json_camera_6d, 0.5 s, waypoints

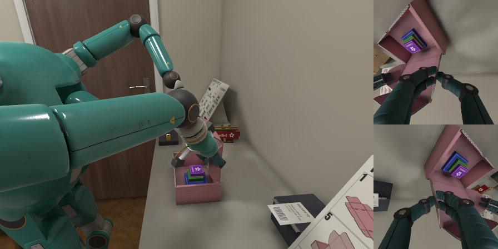R 71 99 531, 36 55 76, -65 -43 62, 0, tips 0 -7 144, 12 5 146, -12 7 146. L 47 19 757, 46 87 -18, 50 -9 86, 0, tips 0 8 144, 12 -4 146, -12 -7 146. Base. Camera 425, -2 -94 -33
{"right": {"position": [0.071, 0.099, 0.531], "rotation": [-0.666, 0.718, -0.202, -0.653, -0.431, 0.622], "gripper": 0.000, "thumb": [0.000, -0.007, 0.144], "index": [0.012, 0.005, 0.146], "middle": [-0.012, 0.007, 0.146]}, "left": {"position": [0.047, 0.019, 0.757], "rotation": [-0.730, 0.488, 0.478, 0.501, -0.093, 0.860], "gripper": 0.000, "thumb": [0.000, 0.008, 0.144], "index": [0.012, -0.004, 0.146], "middle": [-0.012, -0.007, 0.146]}, "base": [0.000, 0.000, 0.000]}

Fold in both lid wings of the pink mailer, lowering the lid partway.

{"right": {"position": [0.066, 0.097, 0.547], "rotation": [-0.796, 0.599, 0.087, -0.349, -0.571, 0.743], "gripper": 0.000, "thumb": [0.000, 0.014, 0.131], "index": [0.012, -0.013, 0.136], "middle": [-0.012, -0.012, 0.136]}, "left": {"position": [0.045, 0.025, 0.740], "rotation": [-0.794, 0.586, 0.161, 0.176, -0.033, 0.984], "gripper": 0.000, "thumb": [0.000, -0.015, 0.131], "index": [0.012, 0.016, 0.136], "middle": [-0.012, 0.011, 0.136]}, "base": [0.000, 0.000, 0.001]}
